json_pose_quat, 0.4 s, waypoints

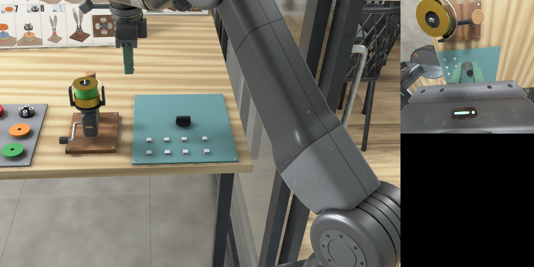R 696 232 180, 0 0 -100, 98 -20 0, 23. Base. Camera -300 379 734, 76 -25 -60, -29 -96 4
{"arm": {"position": [0.696, 0.232, 0.180], "rotation": [0.000, 0.774, 0.633, -0.002], "gripper": 0.023}, "base": [0.000, 0.000, 0.000]}

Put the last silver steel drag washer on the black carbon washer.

{"arm": {"position": [0.668, 0.319, 0.200], "rotation": [-0.002, 0.774, 0.634, -0.001], "gripper": 0.017}}
